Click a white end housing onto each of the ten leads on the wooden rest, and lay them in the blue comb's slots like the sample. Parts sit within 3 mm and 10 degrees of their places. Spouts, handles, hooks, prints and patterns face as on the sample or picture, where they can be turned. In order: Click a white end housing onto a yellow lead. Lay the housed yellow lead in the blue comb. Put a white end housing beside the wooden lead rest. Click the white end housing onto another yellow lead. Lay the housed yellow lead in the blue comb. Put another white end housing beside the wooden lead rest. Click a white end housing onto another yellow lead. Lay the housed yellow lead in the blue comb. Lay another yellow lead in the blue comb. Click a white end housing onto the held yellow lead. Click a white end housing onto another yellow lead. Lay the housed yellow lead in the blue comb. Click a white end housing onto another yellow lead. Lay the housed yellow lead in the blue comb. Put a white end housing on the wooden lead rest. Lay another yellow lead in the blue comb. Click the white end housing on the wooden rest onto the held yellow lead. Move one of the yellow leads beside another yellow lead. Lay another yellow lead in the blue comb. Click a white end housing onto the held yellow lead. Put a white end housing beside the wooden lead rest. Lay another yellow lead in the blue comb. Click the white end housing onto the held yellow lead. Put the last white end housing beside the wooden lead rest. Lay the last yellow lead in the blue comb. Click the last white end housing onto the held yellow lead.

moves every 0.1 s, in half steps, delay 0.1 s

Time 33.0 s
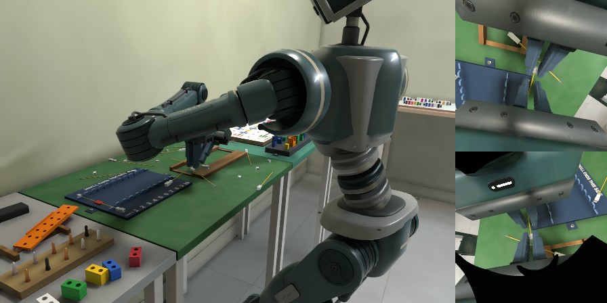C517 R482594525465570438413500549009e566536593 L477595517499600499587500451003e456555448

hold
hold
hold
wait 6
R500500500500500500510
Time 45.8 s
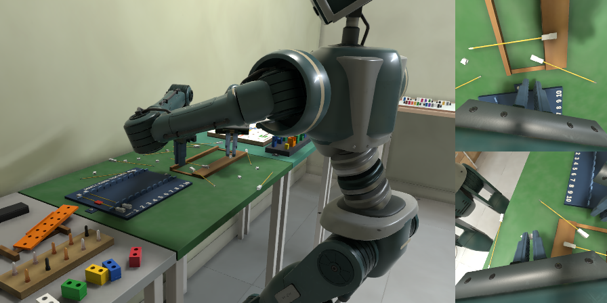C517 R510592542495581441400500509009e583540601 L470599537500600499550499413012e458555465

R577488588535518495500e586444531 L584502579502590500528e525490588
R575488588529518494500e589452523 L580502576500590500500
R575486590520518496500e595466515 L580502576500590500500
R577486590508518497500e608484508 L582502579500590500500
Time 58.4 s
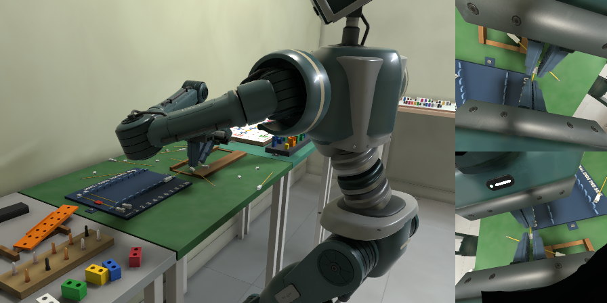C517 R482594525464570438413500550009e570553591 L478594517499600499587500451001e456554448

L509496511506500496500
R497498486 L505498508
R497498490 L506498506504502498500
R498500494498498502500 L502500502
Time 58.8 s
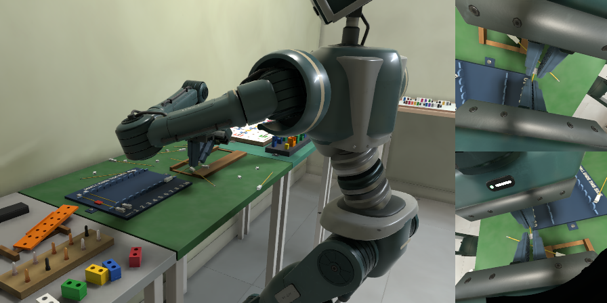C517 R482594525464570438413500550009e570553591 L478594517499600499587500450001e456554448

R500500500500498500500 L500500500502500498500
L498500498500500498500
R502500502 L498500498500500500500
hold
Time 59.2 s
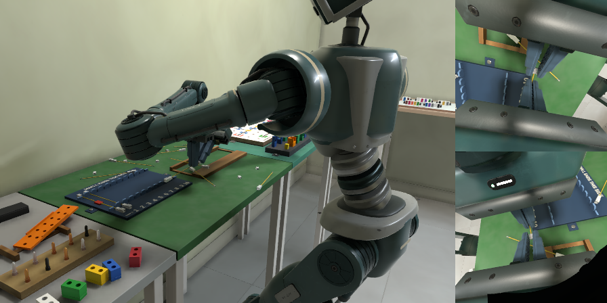C517 R482594524465569437413500549009e570553591 L478594517500600500587500450001e456554447

R502502504
hold
hold
R502500502500500500510
hold
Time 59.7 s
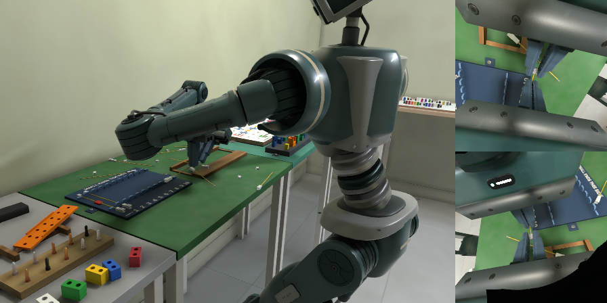C517 R482594525465569437413500549018e570553591 L478594517500600500587500450001e456554447

hold
hold
R502500504
R503500508
R511502517502502498500
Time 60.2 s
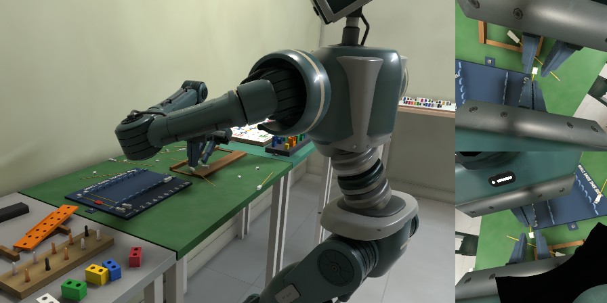C517 R483594525465569437413500549019e571553592 L478594517500600500587500450001e456554447

R520502530502504498500
R535504541504510496500
R551506544508522495500e557472538
R571512548515538489522e571458544
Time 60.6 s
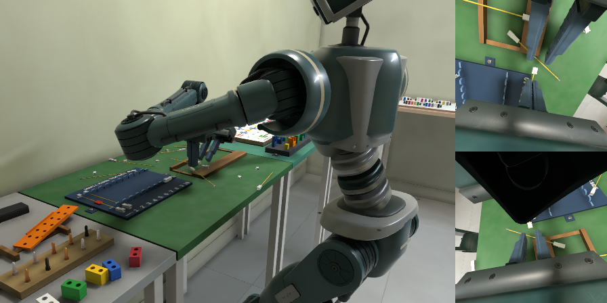C517 R490595533461572443417500556019e579550597 L478594517500600500587500450001e456554447

R588516551519550483500
R598518554518558479500
R600518556516560477500
R600518556514560475500
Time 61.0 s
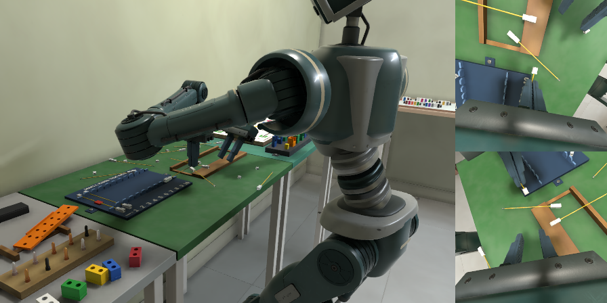C517 R507598543454582466441500581040e596543604 L478594517500600500587500450001e456554447

R594516555512558475500
R581516546510550477500
R562514535506538480500
R539508521503524486500
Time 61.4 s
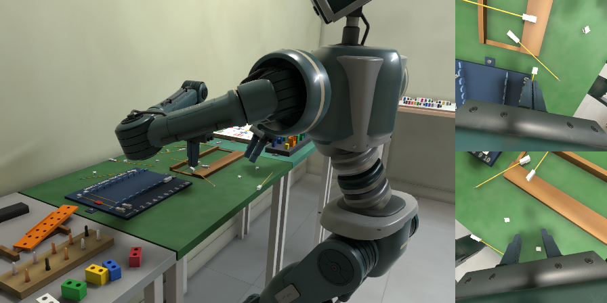C517 R527601554461592491478500598041e606542606 L478594517500600500587500450001e456554447

R517504509
R504502502500504498500
hold
R500500500
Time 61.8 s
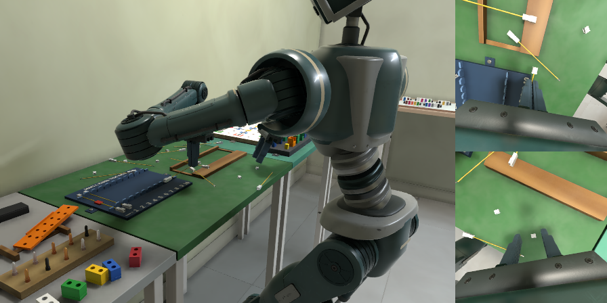C517 R529601555463593494484500599041e607542606 L478594517499600500587500450001e456554447

hold
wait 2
R500502502500498500478 L496500498500496500500
R502508502 L488502493500490500500
R502518502 L469502486500478500500
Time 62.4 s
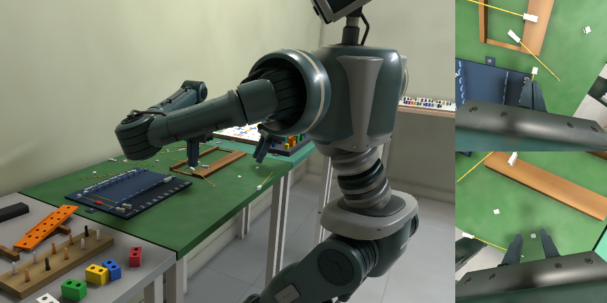C517 R529602555463593493483500599028e608542606 L477594516500600500588500453001e456554446

R502528502500498500500e502504500 L452502478500466500500
R502532500e500508498 L436504473500454500500
R500530500 L430504469500446500500
R500522500 L424504466500442500500
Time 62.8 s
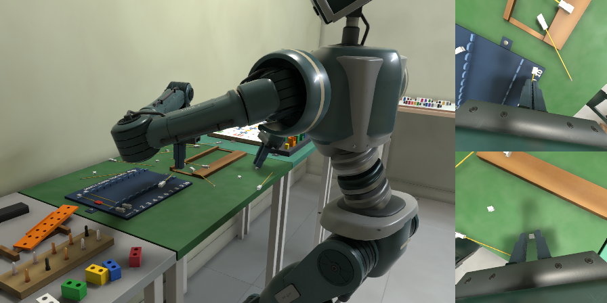C517 R529608555463593493482500598019e608544605 L465594511500600500598500483001e456552438

R500514500500500500482 L422504466500442500500
L424504468500444500500
L424504468500444502500
L424506466500444502500
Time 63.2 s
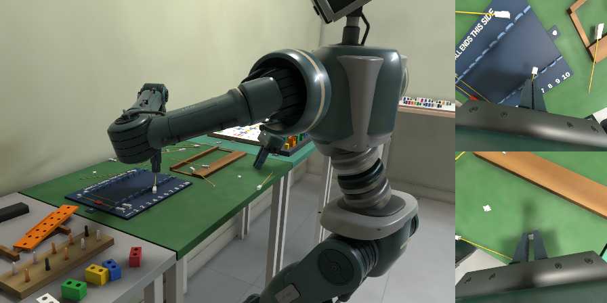C517 R529609556462592494482499598011e608545605 L447595503500600500596500530001e457550430

L424504466500444500500
L422504466500442500500
R502502496 L424504468500444502500
R502482496 L424504466500444502500
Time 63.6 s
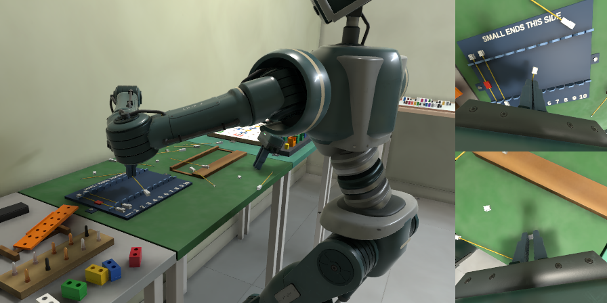C517 R530609556463593493482500598011e608545605 L431596495500600500575500566001e457549426

R500456498 L428504466500446500500
R498434498500498500500 L438502471500454500500
R498432498500492500500 L451502480500466502500
R492454495500476500500 L473502490500480502500
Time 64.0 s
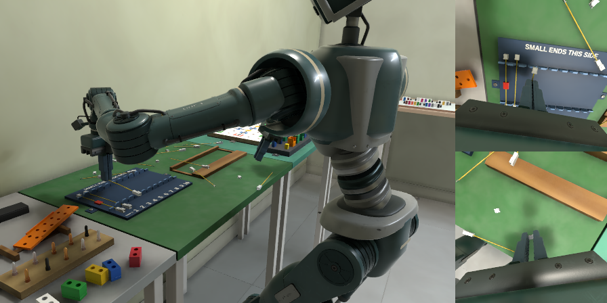C517 R529597555463593492480500598011e608539606 L419597490500600500553500585001e457548426

R487480493500456500500 L488500495500490502500
R481500488500434500500e480484500 L496500500
R475506486500418500500
R471508484500412500500 L500500500
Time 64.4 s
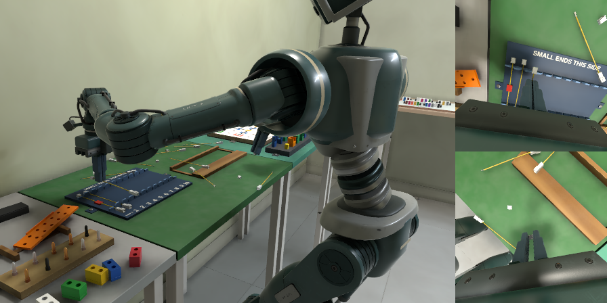C517 R525596553470593477440500580011e604536606 L418597490499600500549500587001e457548426

R471510484500408502500
R473510482500408502500
R473510482500408502500
R473508484500410502500
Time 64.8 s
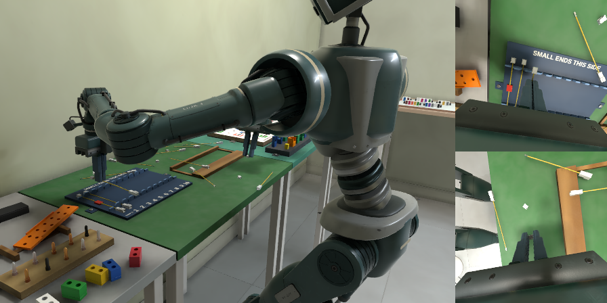C517 R519598549493593463402500518011e591538604 L418597490499600500550500587001e457548426

R473510484500408502500
R473510484500408502500
R471510484502408502500
R471508482502408502500 L500500500500500498500
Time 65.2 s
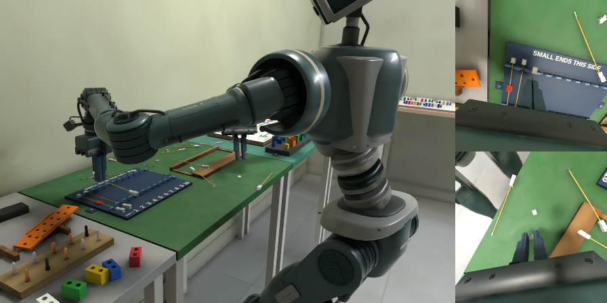C517 R513600546517593467411500454011e573540597 L418597490499600500550500587001e457548426

R473510484500412500500
R477508486500422500500
R481508488500438502500
R488504493500460502500
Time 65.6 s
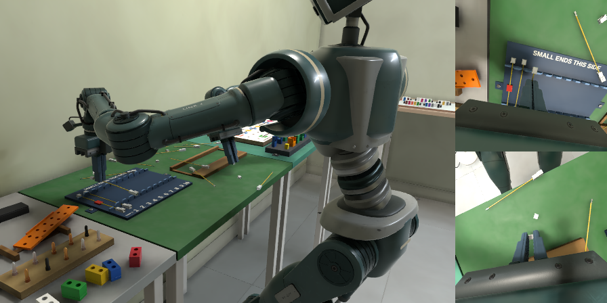C517 R508601543532593479446500416011e559540587 L418597490500600500550500587001e457548426

R494502498500480500500
hold
R500500500500498502500
hold
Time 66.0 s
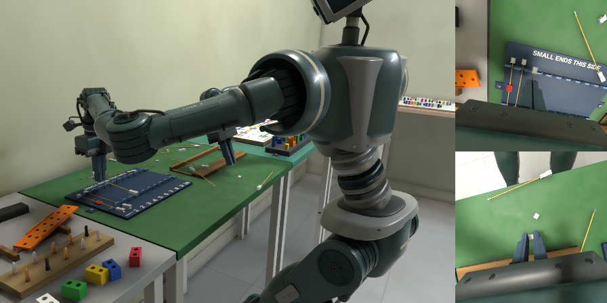C517 R508601543532593481451500413011e557540585 L418597490500600500550500587001e457548426

R500500500500500500500
hold
hold
R500504500 L500504500
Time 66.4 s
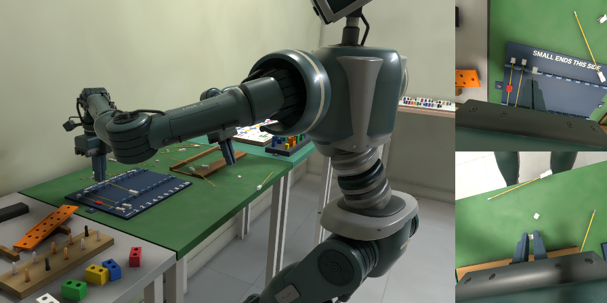C517 R508601543533593481451500413011e557540585 L418597490500600500550500587001e457548426

R500508500 L500508500e498494500
R500518500 L500520500
R500526500 L500528500500498500500
R500530500e498508496 L500538500
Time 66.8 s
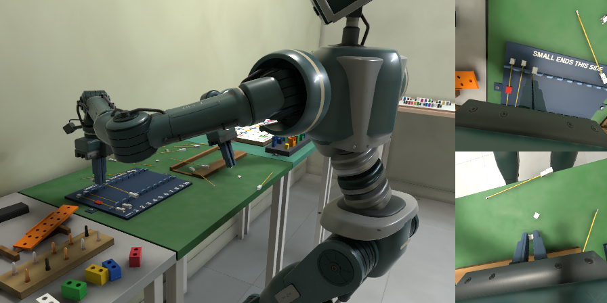C517 R508606543533593481451500413011e557542585 L418601490500600500549500587001e457548426

R500528500 L500536500
R500520500 L500524500
R500512500500500500510 L500512500500500500511
R500504500500500500507
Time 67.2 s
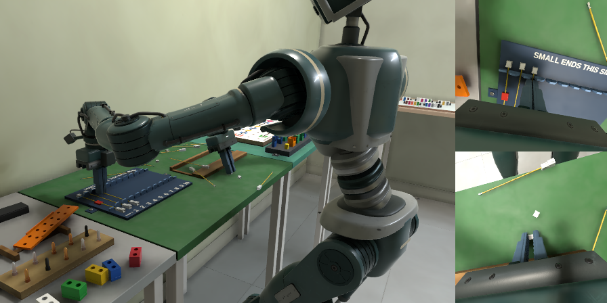C517 R508609543533593481451500413014e557543584 L418606490500600500549500587004e458550427

L500502500
hold
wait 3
R502500502 L500498500
R502494502 L500494500
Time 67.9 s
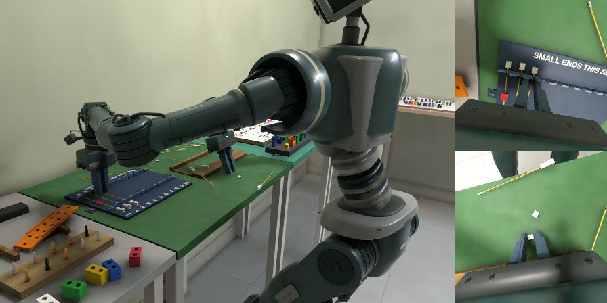C517 R508609543533593481451500413018e557543584 L418606490500600500549500587012e458550426

R502484502 L500482500
R500476500500504500500 L500470500
R500482500498516496500 L500462502
R498492500494530494500 L502464502500502500500
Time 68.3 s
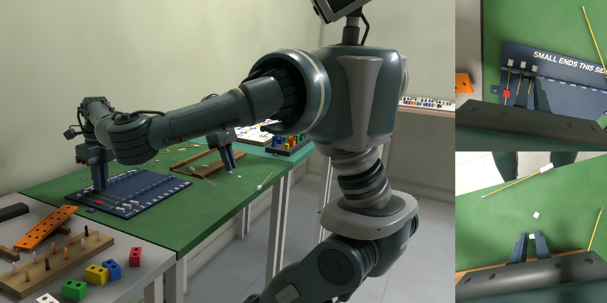C517 R508605543533592478444500417018e557542585 L418599490500600500549500587012e457548426

R498498500491550489500 L514476505500506500500
R498498500487568487500 L529490508500510500500
R498498500483580487500 L553498516500518500500
R498498500481582488500 L569502521500524500500
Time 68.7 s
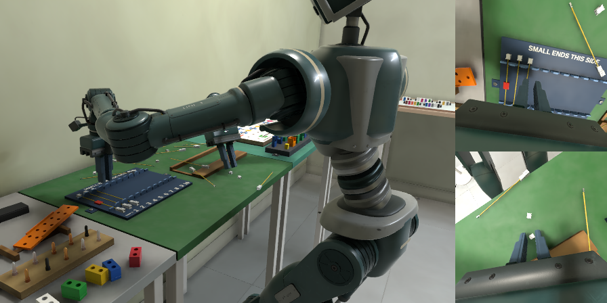C517 R507605543523586454411500454018e564545590 L426597492500600500557500582012e458548425

R498498500479584490500 L580502524500528500500
R498498500478584494500 L582502524500528498500
R498498500478582498500e589518539 L582502526500528498500
R498498500478580502500 L584504527500530498500
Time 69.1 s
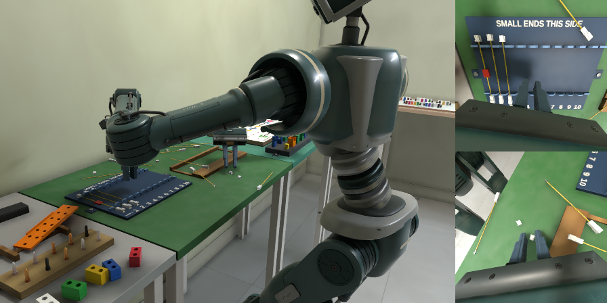C517 R507605543491577436401500514018e581550598 L443598498500600500573500568012e458549424

R498498500480572502500 L584504527500530500500
R498498500484558505500 L582502526500530500500
R498504500490538503500 L582502524500530498500e496506524
R500510500496518502500 L582502524500528498500
